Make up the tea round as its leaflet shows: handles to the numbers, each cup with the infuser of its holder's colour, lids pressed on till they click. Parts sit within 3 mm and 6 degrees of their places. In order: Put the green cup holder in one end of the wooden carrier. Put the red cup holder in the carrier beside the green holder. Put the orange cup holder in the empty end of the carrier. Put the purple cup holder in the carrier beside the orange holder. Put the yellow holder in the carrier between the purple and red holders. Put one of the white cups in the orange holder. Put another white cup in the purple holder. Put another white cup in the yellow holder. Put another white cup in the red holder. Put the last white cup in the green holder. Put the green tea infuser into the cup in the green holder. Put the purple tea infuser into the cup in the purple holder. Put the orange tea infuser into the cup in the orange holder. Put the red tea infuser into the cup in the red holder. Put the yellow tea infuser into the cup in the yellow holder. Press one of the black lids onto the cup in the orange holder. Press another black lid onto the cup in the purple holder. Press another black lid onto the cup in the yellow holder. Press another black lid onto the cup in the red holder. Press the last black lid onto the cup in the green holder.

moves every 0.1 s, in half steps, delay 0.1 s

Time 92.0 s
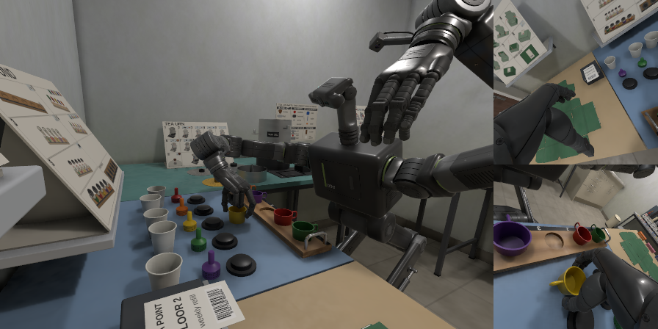C513 R495573416500600500591500459059t515509625i523583625m507582626r490540566l478539559e484534498 L557506342500600500583500556096t515512623i521394624m504394625r487393622l472396602e636507341

Rt500504500i500495500m500494500
Rt500504500i500495500m500494500
Rt500504500i500495500m500494500
Rt500499500i500495500m500500499
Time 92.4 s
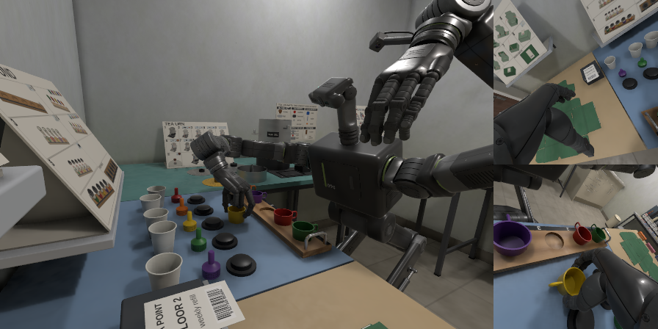C513 R495573416500600500591500459050t515511625i524576626m507576626r490540566l478539559e484534498 L557506342500600500583500556096t515512623i521394624m504394625r487393622l472396602e636507341

Rt500502500i500499500m500498499
R502492501t500508499i500499499m500497498r500500499l500500499
R503484502500502500500t500513499i500497499m500494499r500500497l501500497
R507470504500514500500t501513499i500495499
R511462509500530500500t501512499i499494500m500492499r500500497
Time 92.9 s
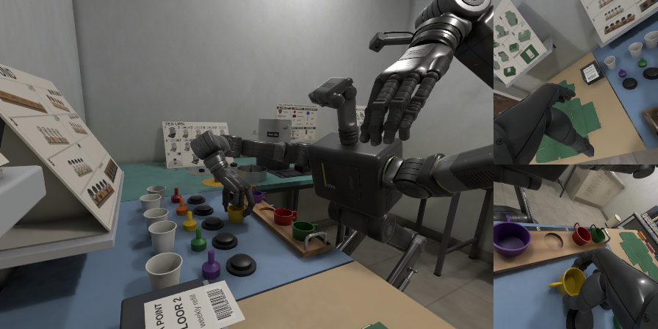C513 R496571416500600500591500458048t515513624i524576625m507576625r490540564l479539558e484533499 L557506341500600500583500556096t515512623i521394624m504394625r487393622l472396602e636507341

R526460515500548500500r500500497l501501498e501472554
R541464522500564500500i499494499l501501498
R551474528500574500500t500512499r500500497l500500498
R556484528500578500500r500500497l500500498
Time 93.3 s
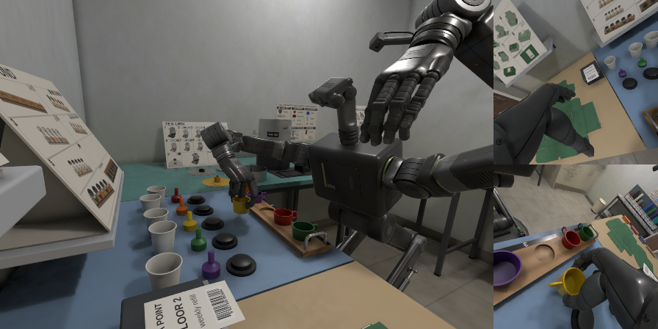C513 R501564419500600501570500429047t516513625i524575625m507575626r490540561l479540555e485527512 L557506342500600500583500556096t515512623i521394624m504394625r487393622l472396602e636507341

R557492529500580500500e518460568
R558496527498580499500r500501497l500501498e522450557
R556500528498578499500
R552504526498572499500
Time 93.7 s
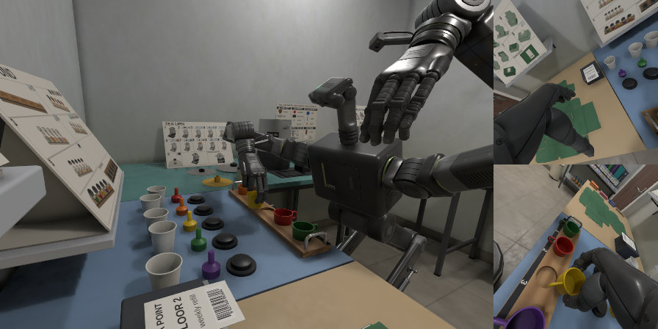C513 R512563425500600500523500403047t515513625i524575625m507575626r490540558l479540553e489518524 L557506342500600500583500556096t515512623i521394624m504394625r487393622l472396602e636507341

R540510519498560499500
R528514512498544499500r499501499l500501499
R513510505501524498500
hold
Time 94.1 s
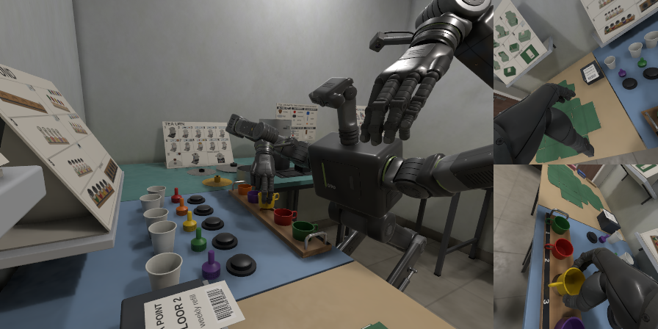C513 R520566428500600499486499401047t515513625i524575625m507575626r490541557l478541552e491513524 L557506342500600500583500556096t515512623i521394624m504394625r487393622l472396602e636508341

Rr500502499
hold
R501498503
R502502501501500503500
R501510498502498504500
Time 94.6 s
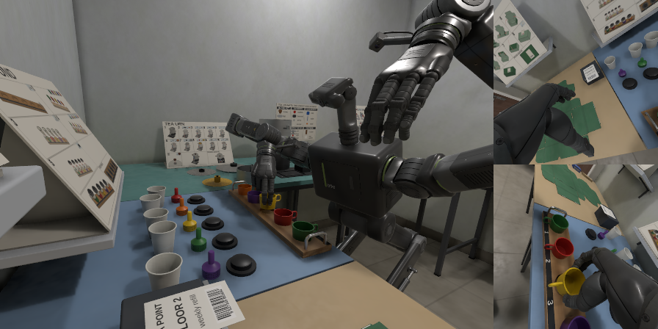C513 R520566428500600500484500401047t515513625i524575625m507575626r490543556l478541551e491513524 L557506342500600500583500556096t515512623i521394624m504394625r487393622l472396602e636507341

R501516498502496504500
R500520500
R502518501
R502512501
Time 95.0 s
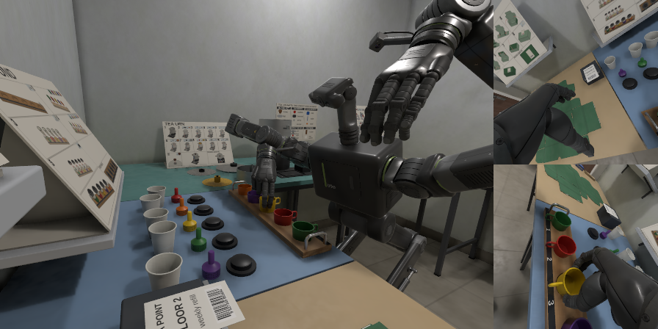C513 R520570427498600501486501401047t515513625i524575625m507575626r490543556l478541551e490514522 L557506342500600500583500556096t515512623i521394624m504394625r487393622l472396602e636507341

hold
R501500503
hold
hold
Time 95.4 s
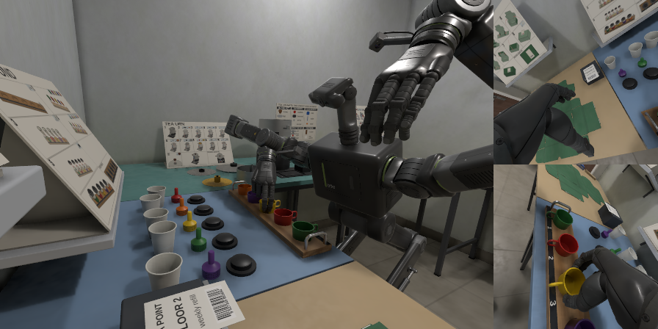C513 R520571427498600501486501401047t515513625i524575625m507575626r490543556l478541551e490515522 L557506342500600500583500556096t515512623i521394624m504394625r487393622l472396602e636507341

Rt500506500i500497500m500496499
R501500503t500499500i500499500m500499500
Ri500501500m500501500
Rt500499500i500502500m500502500
Rt500498500i500502500m500502500
R501496503t500497500i500503500m500503500
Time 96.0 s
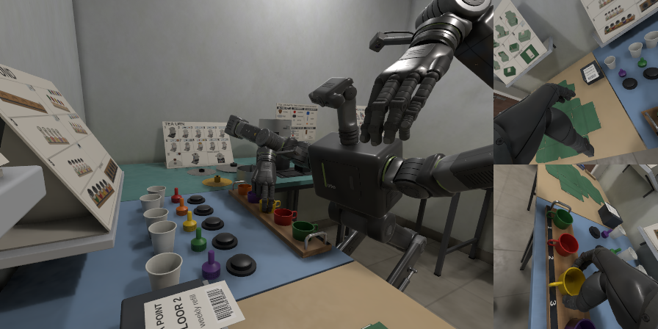C513 R520571427498600501486501401052t516511625i524578625m507577626r490543556l478541551e489515522 L557506342500600500583500556096t515512623i521394624m504394625r487393622l472396602e636507341

R499486502t500493500i500510500m500511500r500498504l500500502e504490500
R496472502t500489500i500514500m500515500r500499503l500499503e509482505
R482456503499502502500t500492500m500512499r500498507l501498506
R461448507500504500500t500497500r500500504
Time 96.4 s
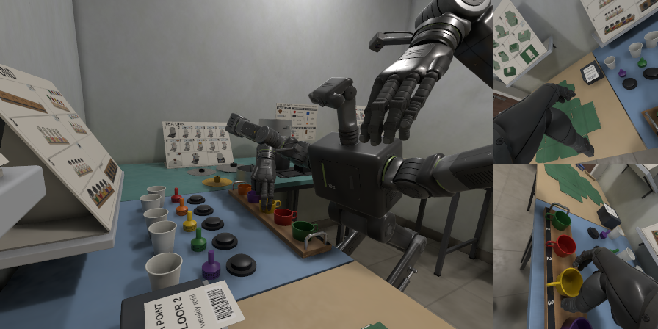C513 R518567428498600501486501401075t516501625i524591625m507591626r490542560l478540554e491512524 L557506342500600500583500556096t515512623i521394624m504394625r487393622l472396602e636508341

R433452512498506499500r500500504l500500503
R410464515498508496500r500500502l500500502
R396480516499510497500r500500502l500500502
R393490516500510500500
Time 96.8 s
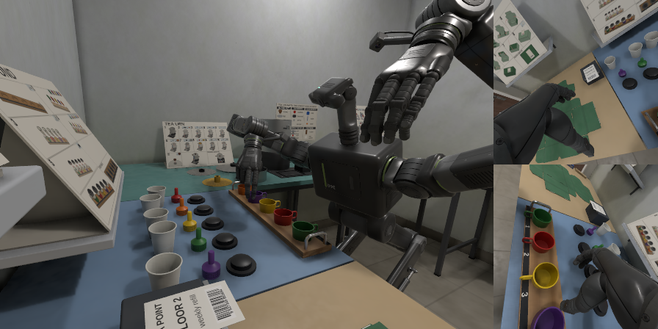C513 R502559430500600500480500402076t515501625i524592625m507592625r490541564l478540558e492515531 L557506342500600500583500556096t515512623i521394624m504394625r487393622l472396602e636508341

R393496516499510502500r500500502e501518519
R395496517499510502500r500499501e500514512
R395498517500510500500r500499501e499510506
R393500516500510500500
